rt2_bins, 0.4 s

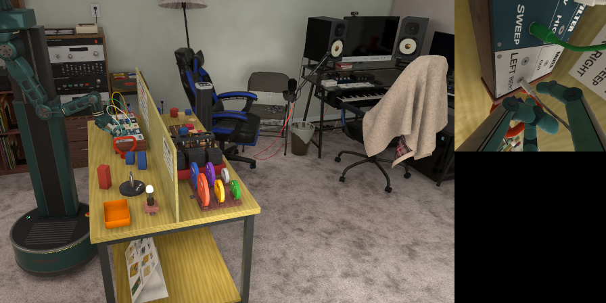R 120 495 917, 15 74 -65, 9 65 76, 29, tips 0 29 106, 17 10 152, -16 9 153. Base. Camera 2096 829 1792, -89 12 -45, 12 99 3

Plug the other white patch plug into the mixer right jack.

0 128 128 128 128 128 128 252 128 128 128 117 121 120 139 121 120 128 128 128
